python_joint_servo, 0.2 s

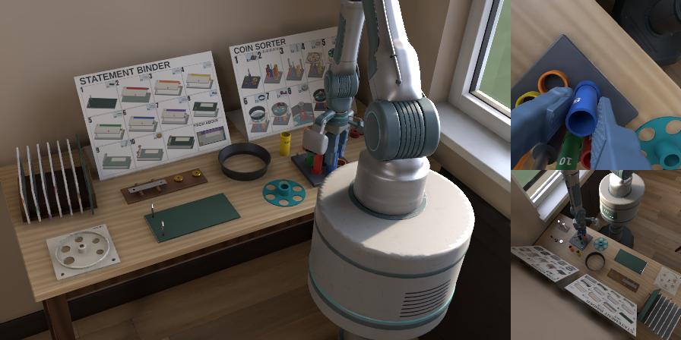R joints 11 42 132 0 5 -42, 405 -75 70, 0 0 -100, -51 86 0, 25. Torso joints 248. Base. Camera -826 689 1076, 74 -32 -59, -37 -93 3
arm.servo_j([0.198, 0.738, 2.304, 0.001, 0.094, -0.739])
arm.gripper.move(0.025)
torso.move(0.248)
base.move(0.000, 0.000, 0.000)

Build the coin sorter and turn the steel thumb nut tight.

arm.servo_j([0.200, 0.750, 2.303, 0.021, 0.081, -0.762])
arm.gripper.move(0.019)
